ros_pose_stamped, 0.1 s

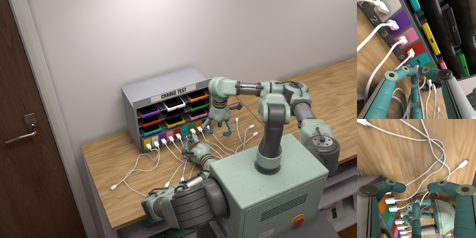R 534 -147 86, 0 0 -100, -79 61 0, 48, tips 0 -32 133, 28 16 133, -28 16 132. L 581 -32 49, 99 0 -11, 11 0 99, 3, tips 0 12 146, 6 -6 144, -4 -6 144. Base. Camera -544 495 1253, 69 -30 -66, -42 -91 -3
right_pose: {position: {x: 0.5340, y: -0.1471, z: 0.0862}, orientation: {x: -0.440, y: 0.898, z: 0.001, w: 0.001}}
right_gripper: {position: 0.0482}
right_thumb: {thumb_x: 0.0000, thumb_y: -0.0321, thumb_z: 0.1326}
right_index: {index_x: 0.0281, index_y: 0.0160, index_z: 0.1330}
right_middle: {middle_x: -0.0278, middle_y: 0.0156, middle_z: 0.1324}
left_pose: {position: {x: 0.5812, y: -0.0322, z: 0.0493}, orientation: {x: 0.526, y: 0.527, z: 0.472, w: 0.471}}
left_gripper: {position: 0.0026}
left_thumb: {thumb_x: 0.0000, thumb_y: 0.0120, thumb_z: 0.1456}
left_index: {index_x: 0.0058, index_y: -0.0063, index_z: 0.1445}
left_middle: {middle_x: -0.0038, middle_y: -0.0062, middle_z: 0.1439}
base: {forward: 0.0000, left: 0.0000, turn_left: 0.000}

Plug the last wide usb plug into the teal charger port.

right_pose: {position: {x: 0.5343, y: -0.1474, z: 0.0862}, orientation: {x: -0.440, y: 0.898, z: 0.001, w: 0.001}}
right_gripper: {position: 0.0485}
right_index: {index_x: 0.0281, index_y: 0.0161, index_z: 0.1329}
right_middle: {middle_x: -0.0279, middle_y: 0.0157, middle_z: 0.1323}
left_pose: {position: {x: 0.5840, y: -0.0323, z: 0.0491}, orientation: {x: 0.531, y: 0.524, z: 0.473, w: 0.469}}
left_gripper: {position: 0.0462}
left_thumb: {thumb_x: 0.0000, thumb_y: -0.0236, thumb_z: 0.1188}
left_index: {index_x: -0.0293, index_y: 0.0177, index_z: 0.1035}
left_middle: {middle_x: 0.0308, middle_y: 0.0180, middle_z: 0.1030}
base: {forward: 0.0002, left: 0.0000, turn_left: 0.000}
